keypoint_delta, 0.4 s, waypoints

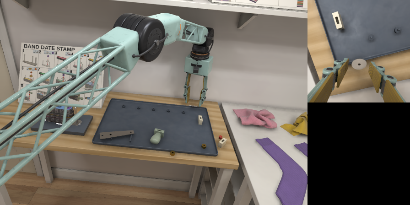R 263 593 1041, 6 100 0, -89 5 46, 60. Base. Camera 644, 4 52 86, 100 -8 0

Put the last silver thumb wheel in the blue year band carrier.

R483507504528488501531506501
